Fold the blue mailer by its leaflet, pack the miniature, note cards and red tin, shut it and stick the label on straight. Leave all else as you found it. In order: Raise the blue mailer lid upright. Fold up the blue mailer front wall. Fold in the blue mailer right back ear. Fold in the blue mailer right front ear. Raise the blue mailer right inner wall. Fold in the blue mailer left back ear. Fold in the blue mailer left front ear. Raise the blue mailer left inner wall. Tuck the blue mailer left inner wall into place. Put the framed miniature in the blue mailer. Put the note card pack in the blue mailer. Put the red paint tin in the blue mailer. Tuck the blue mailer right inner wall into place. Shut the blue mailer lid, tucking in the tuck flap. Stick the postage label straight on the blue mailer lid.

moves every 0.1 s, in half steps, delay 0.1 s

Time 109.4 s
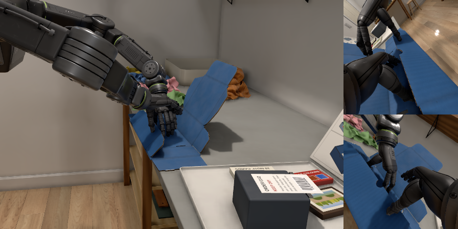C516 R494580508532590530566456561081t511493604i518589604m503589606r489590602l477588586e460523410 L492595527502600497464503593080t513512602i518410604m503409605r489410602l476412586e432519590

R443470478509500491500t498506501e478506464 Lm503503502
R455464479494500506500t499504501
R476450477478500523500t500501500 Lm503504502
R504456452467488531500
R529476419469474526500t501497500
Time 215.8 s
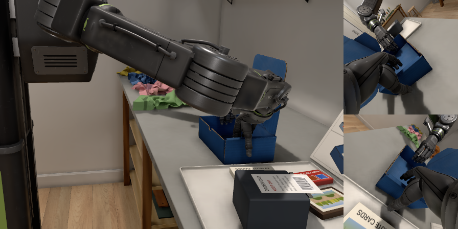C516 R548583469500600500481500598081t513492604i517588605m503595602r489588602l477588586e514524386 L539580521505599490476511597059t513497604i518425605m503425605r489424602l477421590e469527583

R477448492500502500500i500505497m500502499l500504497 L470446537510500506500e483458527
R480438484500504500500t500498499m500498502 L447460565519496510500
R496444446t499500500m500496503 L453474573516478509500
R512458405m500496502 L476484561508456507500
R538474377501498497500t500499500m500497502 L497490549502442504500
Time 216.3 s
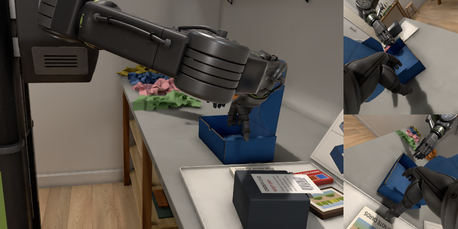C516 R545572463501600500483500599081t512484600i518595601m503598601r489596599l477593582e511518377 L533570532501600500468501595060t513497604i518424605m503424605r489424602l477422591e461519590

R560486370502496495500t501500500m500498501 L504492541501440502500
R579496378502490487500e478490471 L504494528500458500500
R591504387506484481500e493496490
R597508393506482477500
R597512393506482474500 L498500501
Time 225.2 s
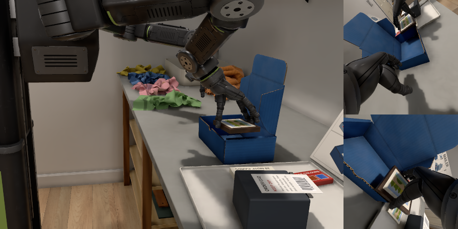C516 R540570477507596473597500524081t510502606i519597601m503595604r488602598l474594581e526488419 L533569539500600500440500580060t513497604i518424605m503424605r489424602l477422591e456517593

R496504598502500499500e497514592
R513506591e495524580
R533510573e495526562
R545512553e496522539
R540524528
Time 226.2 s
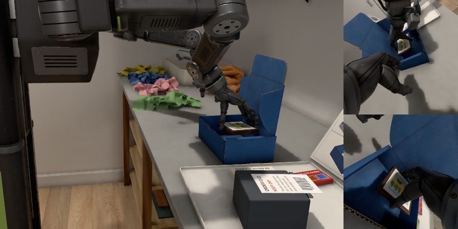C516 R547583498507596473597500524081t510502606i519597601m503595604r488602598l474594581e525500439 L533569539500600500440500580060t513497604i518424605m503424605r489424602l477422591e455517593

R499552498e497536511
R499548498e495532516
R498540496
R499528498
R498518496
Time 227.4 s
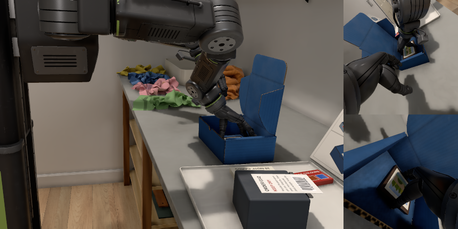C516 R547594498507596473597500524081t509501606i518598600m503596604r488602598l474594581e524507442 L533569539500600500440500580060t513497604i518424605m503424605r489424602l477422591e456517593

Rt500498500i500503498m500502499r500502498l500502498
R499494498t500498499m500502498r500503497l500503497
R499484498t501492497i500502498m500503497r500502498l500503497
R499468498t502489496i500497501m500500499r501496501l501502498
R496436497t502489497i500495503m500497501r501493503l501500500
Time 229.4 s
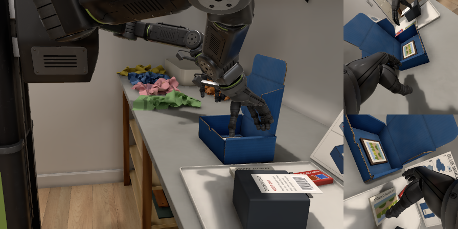C516 R548569452511598483570505571081t513485601i517594602m503594603r490595599l477592583e511489376 L533569539500600500440500580060t513497604i518424605m503424605r489424602l477422591e456516594

R510506476509432513500l500501499e474524460
R510506481509434513500e484532475
R510504481509434513500l500500499e491548482
R507504480509434513500e494550489
R504506482509436513500
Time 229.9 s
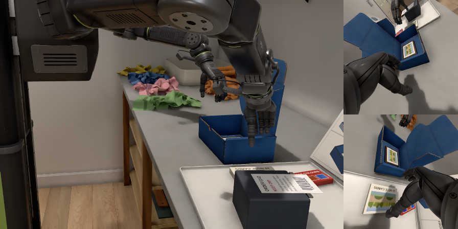C516 R551571446506600493525505597081t513485601i517594602m503594603r490595599l477590584e507497369 L533569539500600500440500580060t513497604i518424605m503424605r489424602l477422591e456516593

R504504486509440513500l499501499
R502500492507456510500
R500500496506474506500
Rl500501499
R497500499500496500500
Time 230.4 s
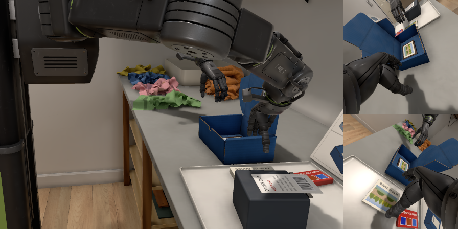C516 R552572444500600500490500600081t513485601i517594602m503594603r490595599l477588585e508503371 L533569539500600500440500580060t513497604i518424605m503424605r489424602l477422591e456516594

hold
Rl499503498
R497498499
R497500499i500499500m500499500
R496514497l499503498
R498530496l499503498
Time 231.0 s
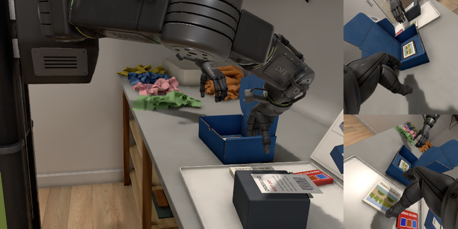C516 R552572444500600500489500599081t513485601i517593602m503594603r490595599l477588585e509503371 L533569539500600500440500580060t513497604i518424605m503424605r489424602l477422591e456516594

R498542496
R499544498l499503498
R497544499
R499544498l499503498e510516515
R499544498
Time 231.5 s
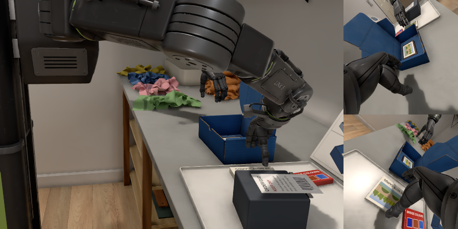C516 R552582443500600500489500599081t513485601i517593602m503594603r490595599l477590584e510508373 L533569539500600500440500580060t513497604i518424605m503424605r489424602l477422591e456516594

R497544499
R497542499
R497536499
R498526496
R500514491
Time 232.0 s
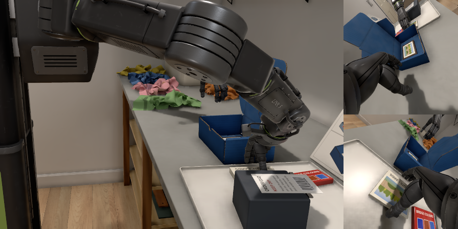C516 R552591443500600500489500599081t513485601i517593602m503594603r490595599l476592583e511512375 L533569539500600500440500580060t513497604i518424605m503424605r489424602l477422591e456516593

R501510488
R500510487
R498508492
R498504496
hold
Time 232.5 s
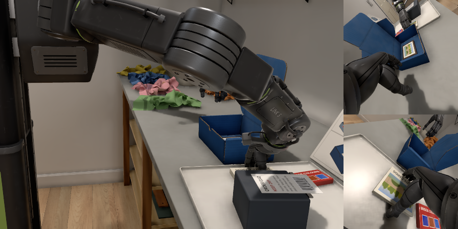C516 R552594441500600500489500599081t513485601i517593601m503594603r490595599l476592583e510513374 L533569539500600500440500580060t513497604i518424605m503424605r489424602l477422591e456516593

Ri501499501
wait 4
R496500497
hold
hold
Ri499499500
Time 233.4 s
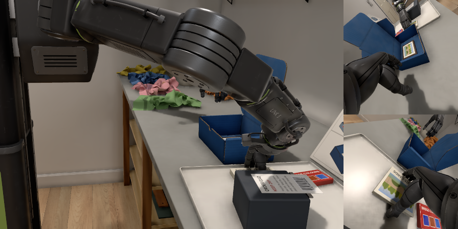C516 R552594441500600500489500599081t513485601i518593602m503594603r490595599l476592583e510513374 L533569539500600500440500580060t513497604i518424605m503424605r489424602l477422591e456516593

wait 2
Rt501508503i501496502m500498502r500496503l498502499
Rt502509503
Rt502515504m500499502r500496502
Rt502518504i500496502
Rt501518504
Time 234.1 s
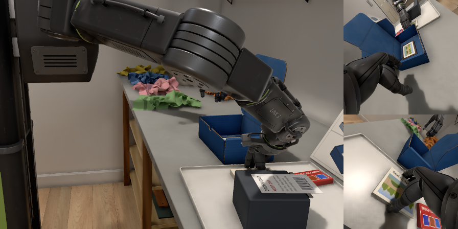C516 R552594441500600500489500599081t514495604i519591603m503593605r490591602l474593582e510513374 L533569539500600500440500580060t513497604i518424605m503424605r489424602l477422591e456516593

Rt500519503i499496502m500499501
Rt499519503i499495502r499497501
Rt498521502r499495502
Ri499493503m500499500r500493502
Ri499492503m500499499r500491502
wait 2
R498488501
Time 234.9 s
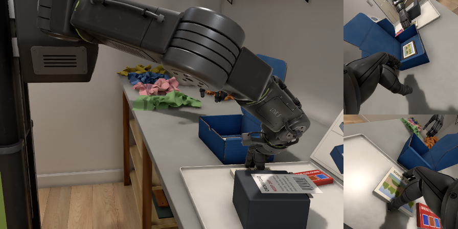C516 R552594441500600500489500599081t513497605i517594602m503593604r488591602l474593582e510513374 L533569539500600500440500580060t513497604i518424605m503424605r489424602l477422591e456516593

R500470500
R500436500
R498404501e489452479
R496380500e489442479
R496376500500504500500
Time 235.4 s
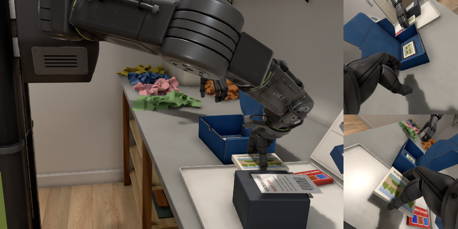C516 R552579441501600500489500599081t514498606i517594602m503593604r488591602l474593582e508506371 L533569539500600500440500580060t513497604i518424605m503424605r489424602l477422591e456516594

R495410503501522502500
R494452506501542502500
R492484507500558500500
R491496509500564500500e486476487
R490498510500566500500e487474489
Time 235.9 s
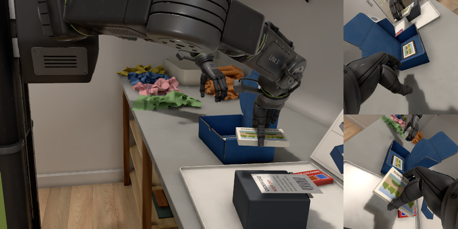C516 R551567442500600499521501598081t514498606i517594602m503593604r488591602l474593582e503499365 L533569539500600500440500580060t513497604i518424605m503424605r489424602l477422591e456516593

R490500510500564500500e491488491
R490500510500564500500
R490498510502566499500
R490500510502566499500
R491500509502566499500
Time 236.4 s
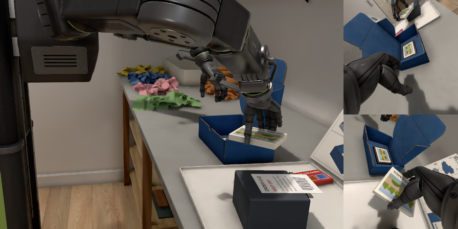C516 R549568444500600499566501576081t514498606i517594602m503593604r488591602l474593582e502498364 L533569539500600500440500580060t513497604i518424605m503424605r489424602l477422591e456516593

R491500509502564499500
R493498508502558499500
R495498507501542497500
R496498505500524500500
R496500502500510500500
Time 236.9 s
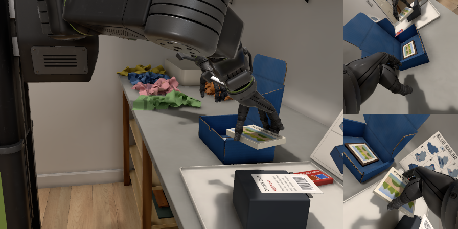C516 R548568446500600500589500545081t514498606i517594602m503593604r488591602l474593582e504501366 L533569539500600500440500580060t513497604i518424605m503424605r489424602l477422591e456516593

hold
hold
hold
R484502543500512500500e537502539
R470506584500526500500e569506581
R459508618500534500500e587514619 Le504504498
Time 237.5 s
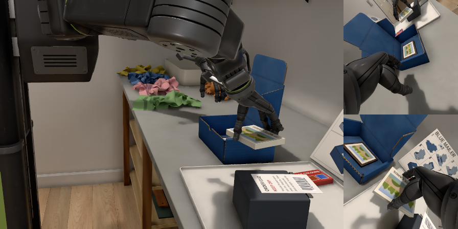C516 R547568449500600500592500540081t514498606i517594602m503593604r488591602l474593582e510501372 L533568539500600500440500580060t513497604i518424605m503424605r489424602l477422591e456516593

R458508625499532498500e585508641
R467506620499522498500e571484644 Le504500498
R474506612e555466641
R482504605e538462634
R487502602
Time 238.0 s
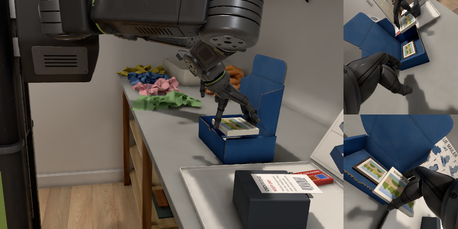C516 R540571476500600499597500523081t514498606i517594602m503593604r488591602l474593582e525498403 L533569539500600500440500580060t513497604i518424605m503424605r489424602l477422591e456516594

R504504596
R523506585
R541510564
R548516542
R535532519
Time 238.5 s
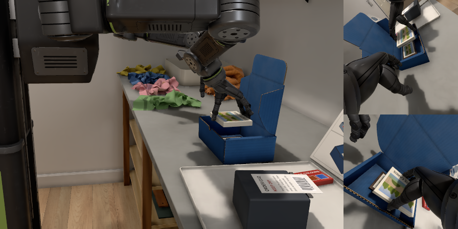C516 R544573496500600499597501523081t514498606i517594602m503593604r488591602l474593582e527500420 L533569539500600500440500580060t513497604i518424605m503424605r489424602l477422591e456516594

R519550506
R506562499e499538510
R503564496502500499500e498538513
R501558497e497534511
R500548496
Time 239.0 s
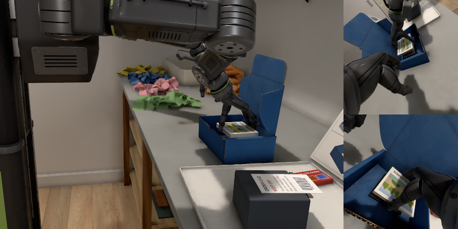C516 R548584498500600499597500523081t514498606i517594602m503593604r488591602l474593582e527508424 L533569539500600500440500580060t513497604i518424605m503424605r489424602l477422591e456516594

R498534496
R498526496
hold
hold
hold
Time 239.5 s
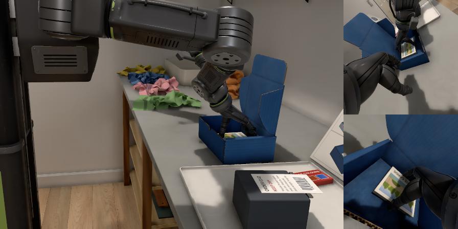C516 R548591498500600500597500523081t513498606i517594602m503593604r488591602l474593582e526512424 L533569539500600500440500580060t513497604i518424605m503424605r489424602l477422591e456516593

hold
Rt499510502i500496502m500500501r501499500
Rt500501500i500501500m500501500r500500501l500501500
R498500496t500499500r500501500l500501499
Rt500499500i500502499m500502498r500501499l500502499
R496498497t500499500i500502499m500503498r500502498l500503498
R496496497t500499500i500503498m500503498r500503498l500503498
